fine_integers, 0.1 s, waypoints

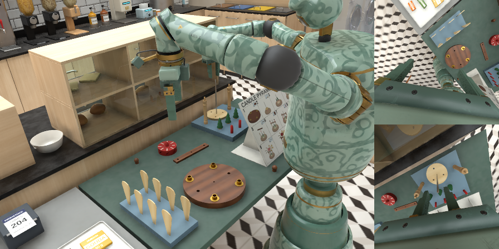R 424 -553 266, -1 0 -100, -79 -61 1, 36. L 507 266 480, 0 0 -100, 0 -100 0, 110. Base. Camera 374 1057 853, 12 -87 -48, -99 -9 -7
42423,-55259,26577,28132,-13880,-114,3578,50727,26628,47968,31394,-4,11,11000,0,0,0

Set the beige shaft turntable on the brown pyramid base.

42378,-55225,26468,28133,-13870,-98,3578,50739,26604,47946,31412,13,3,11000,12,13,-2
